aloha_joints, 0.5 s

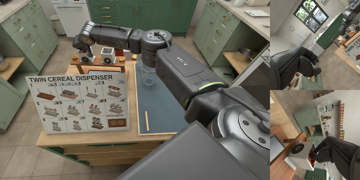R joints 85 19 -92 51 66 -36 -18, 770 -123 233, 48 -32 -82, 62 78 6, 0, tips 13 36 104, 14 45 105, 5 38 53, -9 36 47, -18 35 43. L joints 116 73 -94 96 103 -51 -9, 572 331 455, 36 -11 -93, -79 50 -36, 16, tips 13 -25 105, 20 -53 105, 5 -54 106, -8 -34 55, -18 -33 50. Torso joints 853. Base. Head -33 52. Camera 118 -39 636, 52 -33 -79, -54 -84 0
[2.031, 1.278, -1.647, 1.683, 1.791, -0.894, -0.153, 0.20, 0.013, -0.025, 0.105, 0.020, -0.053, 0.105, 0.005, -0.054, 0.106, -0.008, -0.034, 0.055, -0.018, -0.033, 0.050, 1.491, 0.328, -1.601, 0.890, 1.154, -0.627, -0.317, 0.00, 0.013, 0.036, 0.104, 0.014, 0.045, 0.105, 0.005, 0.038, 0.053, -0.009, 0.036, 0.047, -0.018, 0.035, 0.043, 0.853, 0.000, 0.000, 0.000, -0.567, 0.908]

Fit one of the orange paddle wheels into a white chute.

[2.031, 1.278, -1.647, 1.683, 1.791, -0.894, -0.153, 0.21, 0.013, -0.024, 0.105, 0.020, -0.053, 0.105, 0.005, -0.053, 0.106, -0.008, -0.034, 0.055, -0.018, -0.033, 0.050, 1.479, 0.324, -1.602, 0.882, 1.148, -0.615, -0.316, 0.00, 0.017, 0.054, 0.097, 0.017, 0.027, 0.097, 0.005, 0.038, 0.053, -0.009, 0.035, 0.047, -0.018, 0.034, 0.043, 0.853, 0.000, 0.000, 0.000, -0.567, 0.907]
